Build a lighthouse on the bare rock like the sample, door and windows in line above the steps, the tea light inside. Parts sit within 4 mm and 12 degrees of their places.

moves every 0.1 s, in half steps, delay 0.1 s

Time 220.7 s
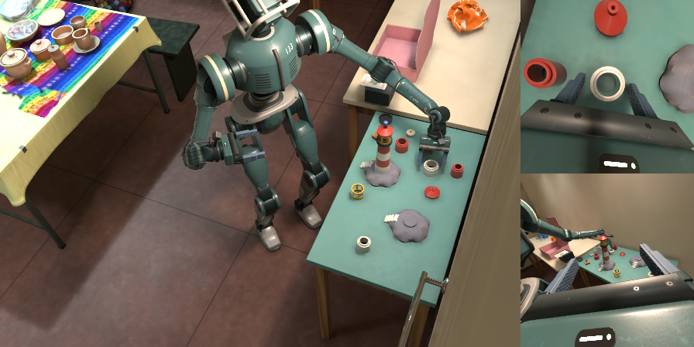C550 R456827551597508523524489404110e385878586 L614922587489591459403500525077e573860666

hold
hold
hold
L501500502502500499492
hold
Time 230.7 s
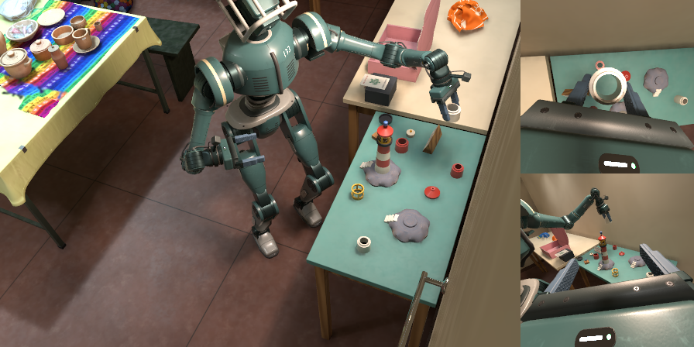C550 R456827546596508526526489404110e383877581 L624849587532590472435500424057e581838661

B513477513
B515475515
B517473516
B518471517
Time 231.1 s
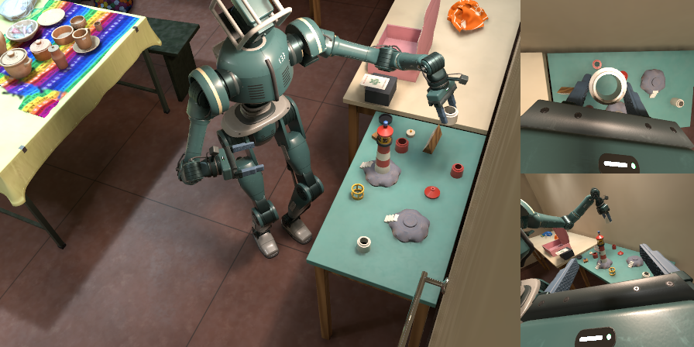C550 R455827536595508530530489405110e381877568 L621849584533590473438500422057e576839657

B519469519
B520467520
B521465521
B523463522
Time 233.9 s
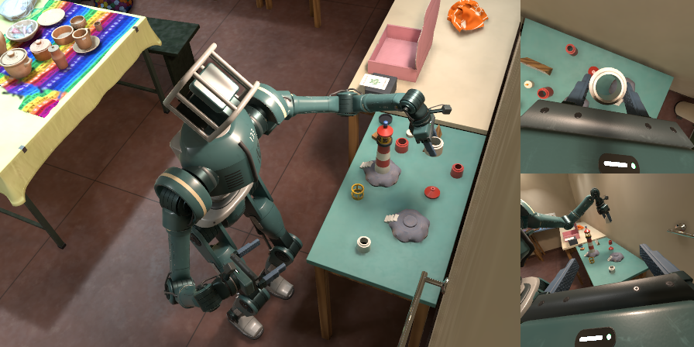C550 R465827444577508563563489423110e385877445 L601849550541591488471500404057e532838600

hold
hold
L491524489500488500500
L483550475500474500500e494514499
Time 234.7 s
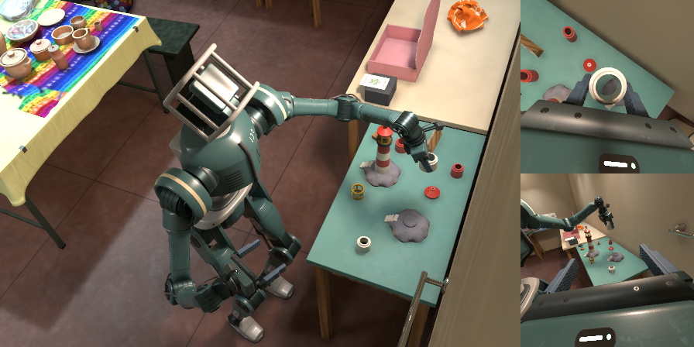C550 R465827444577508563564489424110e385878445 L597863544543590498496500400057e530842599

L474568467500464500500e501508479
L477568467500466500500e503506475
L476568466500466500500e502510468
L473568465498464501500e501510463
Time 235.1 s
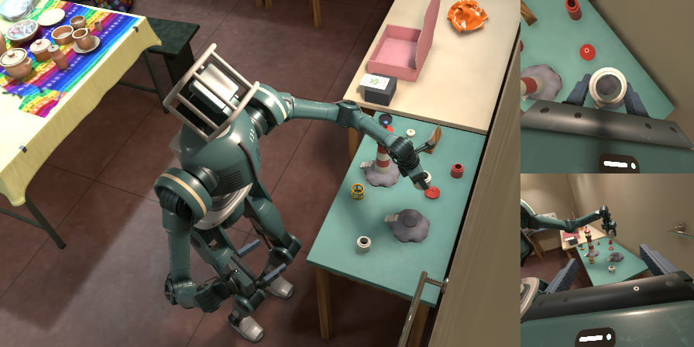C550 R465827444577508563564489424110e385877445 L592878536542590509522500402057e530845594

L474568467498464501500e503506462
L474568467500464500500e501508456
L474568464500464500500e500508452
L474566464500466500500e496512447
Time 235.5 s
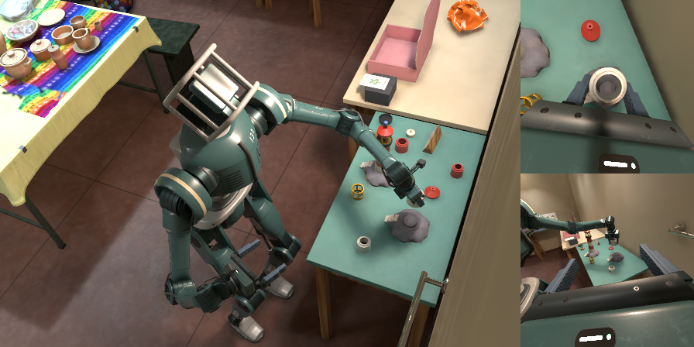C550 R465827444577508563564489424110e385877445 L586893529538591520547500412057e531847586

L474566467500466500500e495510445
L475564469500468500500e491510446
L481548476499474498500
L486534483500482500500
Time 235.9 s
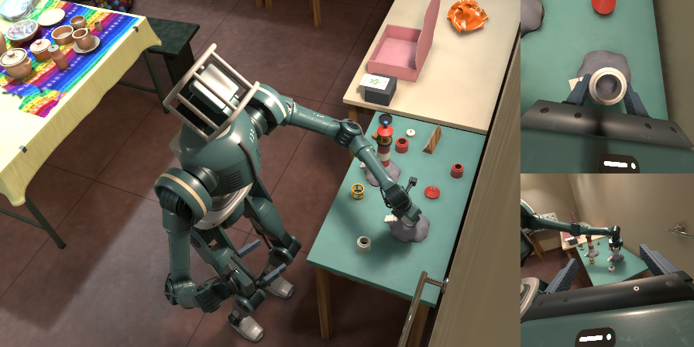C550 R465827444577508563564489424110e385877445 L581907522532591528567499425057e530849574

L491518492500490500500
hold
hold
hold
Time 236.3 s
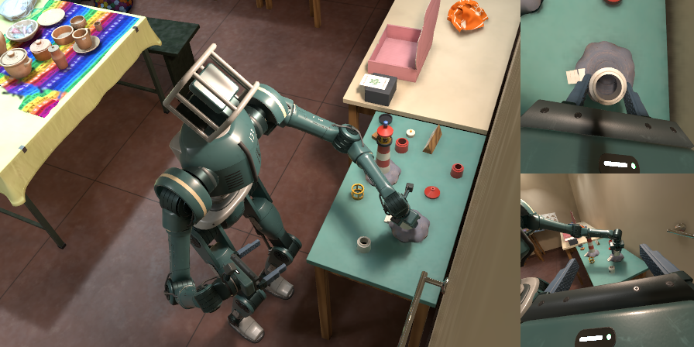C550 R465827444577508563564489424110e385877445 L580910520530591530571499430057e528851570

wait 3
L507500505
L510502510
L516504513
L517506515
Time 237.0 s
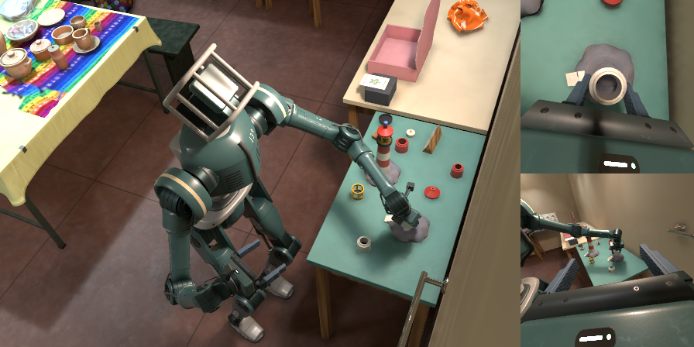C550 R465827444577508563564489424110e385877445 L581911522530591530571499430057e529851570

L513508513
L507508509
L504512505
L503514500
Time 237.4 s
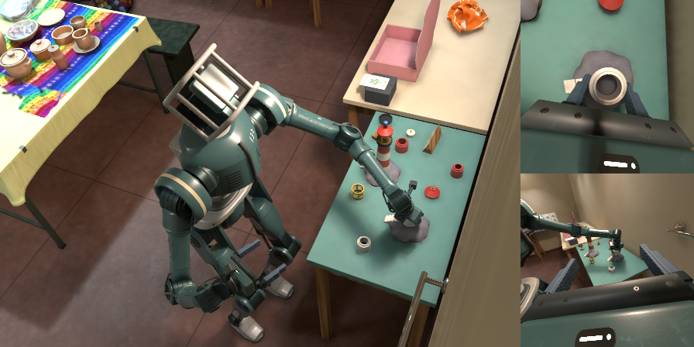C550 R465827444577508563564489424110e385877445 L583912524530591530571499430057e529851571

L499514498
L499512498
L500508500
hold
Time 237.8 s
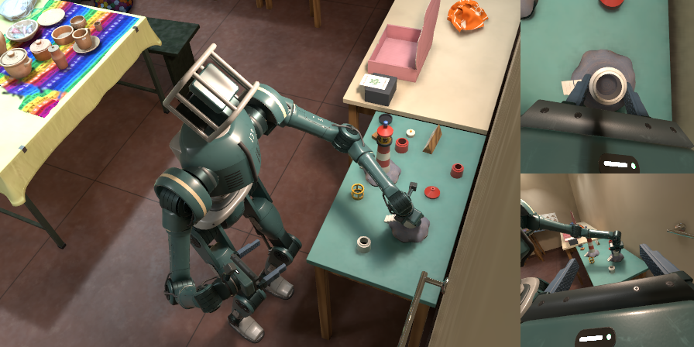C550 R465827444577508563564489424110e385877445 L584915524530591530571499430057e528851570

hold
L500500500500500500520
hold
hold
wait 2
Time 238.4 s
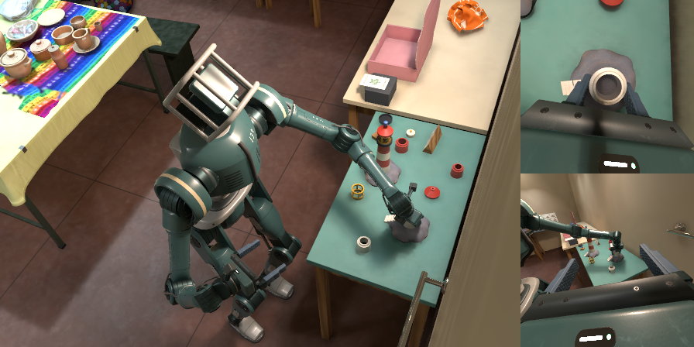C550 R465827444577508563564489424110e385877445 L584915524530591530571499430061e528851570

hold
hold
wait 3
L497482500500502500500
L496460498500504500500
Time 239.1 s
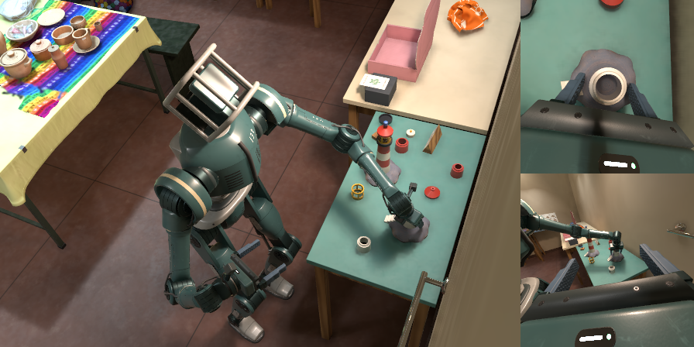C550 R465827444577508563564489424110e385877445 L584915524530591530571499430077e528851570

L498434504500512500500
L503418513500522500500
L509408531500528500500
L518406545501530502500
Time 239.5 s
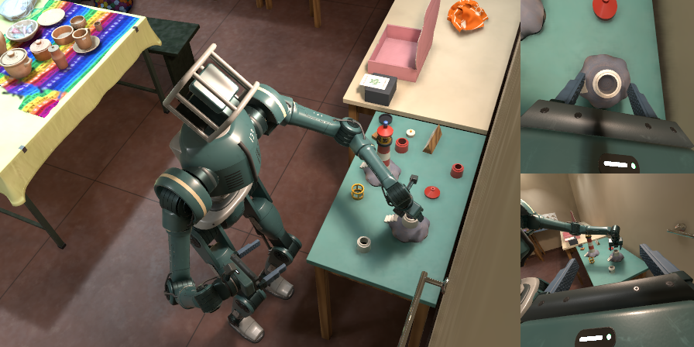C550 R465827444577508563564489424110e385877445 L583903525533590527565499424077e531848577

L527414560501530502500
L534428572501530502500
L540442583500530500500
L541454587498530501500
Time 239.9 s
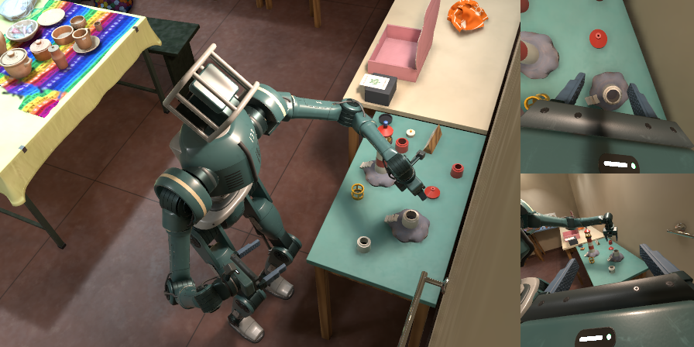C550 R465827444577508563564489424110e385877445 L588885538538590519546500411077e533839593

L543468593498530501500
L543480596500530500500
L544490601500530500500
L542498602500530500500
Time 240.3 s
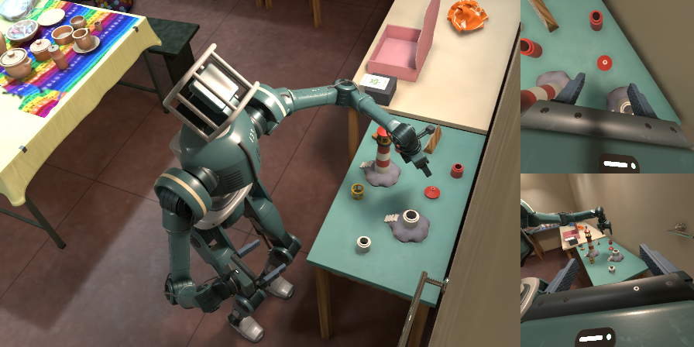C550 R465827444577508563564489424110e385877445 L597877557541591510525499403077e530832611

L536506601500530500500
L532514602500530500500
L527522601500530500500
L522530602500532500500
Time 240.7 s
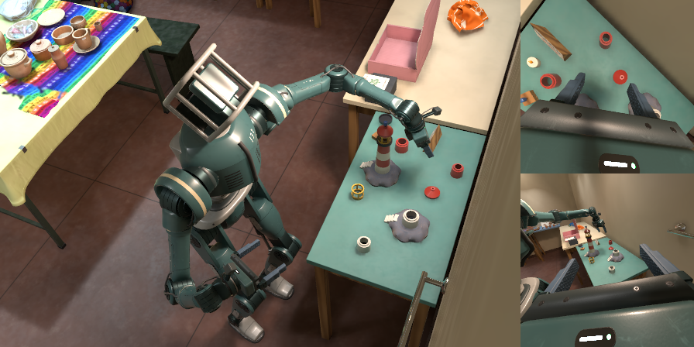C550 R465827444577508563564489424110e385877445 L605878579542591501503500400077e523826625

L512538600500532500500
L504544599502530499500
L492554593500530500500
L479560586500532500500
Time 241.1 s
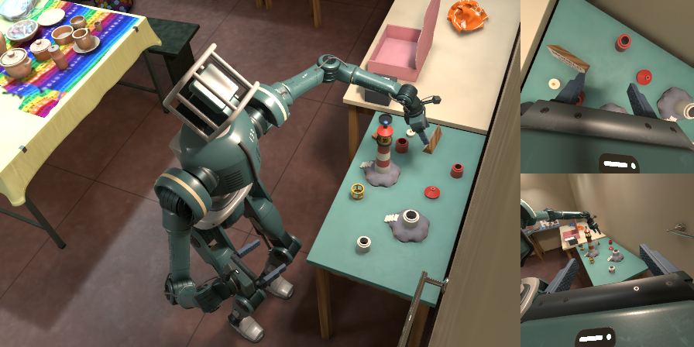C550 R465827444577508563564489424110e385877445 L608885601542591492480500402077e517822633

L462568578500532500500
L450570565500530500500
L437570550500530500500
L433562535499528498500
